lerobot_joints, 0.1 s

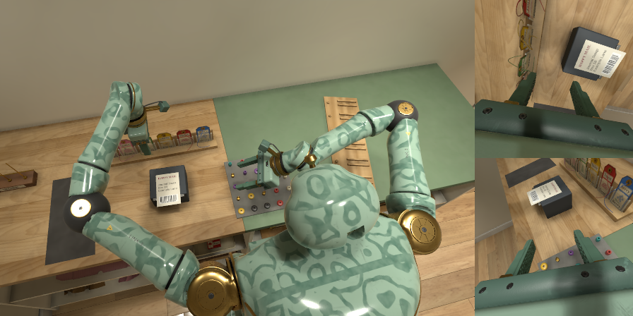R joints 116 27 -100 131 66 -45 66, 414 85 160, 24 76 -60, 95 -31 -1, 68. L joints 125 50 -99 80 -120 121 -104, 584 348 193, 1 0 -100, -100 4 -1, 60. Torso joints 205. Base. Camera 28 221 964, 48 -15 -86, -26 -97 2
{"right_j1.pos": 115.9, "right_j2.pos": 26.7, "right_j3.pos": -100.1, "right_j4.pos": 130.6, "right_j5.pos": 65.5, "right_j6.pos": -44.5, "right_j7.pos": 65.6, "right_grip.pos": 62, "left_j1.pos": 124.5, "left_j2.pos": 50.1, "left_j3.pos": -99.2, "left_j4.pos": 79.9, "left_j5.pos": -120.2, "left_j6.pos": 120.8, "left_j7.pos": -104.1, "left_grip.pos": 55, "t1.pos": 205.5, "forward.pos": 0.0, "left.pos": 0.0, "turn_left.pos": 0.0}

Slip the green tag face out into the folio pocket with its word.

{"right_j1.pos": 115.9, "right_j2.pos": 26.7, "right_j3.pos": -100.1, "right_j4.pos": 130.6, "right_j5.pos": 65.6, "right_j6.pos": -44.6, "right_j7.pos": 65.6, "right_grip.pos": 62, "left_j1.pos": 125.8, "left_j2.pos": 52.6, "left_j3.pos": -99.2, "left_j4.pos": 84.2, "left_j5.pos": -120.1, "left_j6.pos": 122.3, "left_j7.pos": -102.9, "left_grip.pos": 55, "t1.pos": 205.4, "forward.pos": 0.0, "left.pos": 0.0, "turn_left.pos": 0.0}
